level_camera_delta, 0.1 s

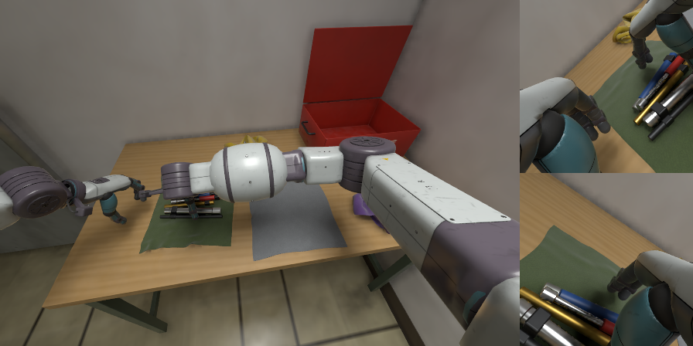R -227 575 447, 0 100 3, -11 -3 99, 119, tips 22 -14 152, 30 130 153, 6 130 155. L -415 537 378, 1 100 4, -25 4 -97, 67, tips 21 -14 153, 30 -102 155, 6 -102 155. Base. Head -12 45. Camera 1420, 0 71 71, 100 0 0

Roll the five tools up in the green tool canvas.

R500510497t500500500i500500500m500500500 L500500500500500500501t500499500i500500500m500500500 B500500500
